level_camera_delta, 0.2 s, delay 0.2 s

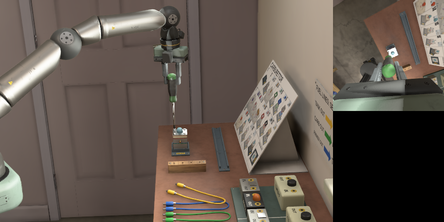R -10 588 1855, 0 100 0, 94 0 -34, 34. Base. Camera 845, -2 35 94, 100 5 0

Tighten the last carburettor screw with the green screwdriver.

R498494500500413500495 B500500500
